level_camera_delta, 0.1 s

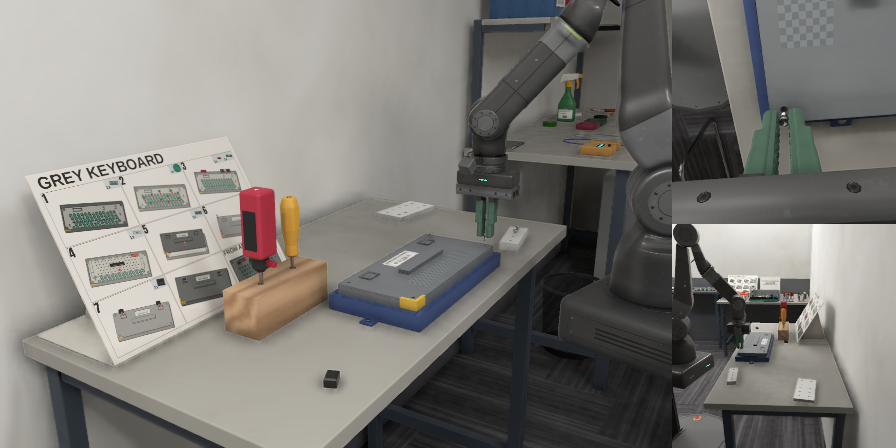R 287 370 1187, 0 100 0, -83 0 56, 8. Base. Camera 448, -1 28 96, 100 2 0

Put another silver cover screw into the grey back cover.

R501502500500500500497 B500500500
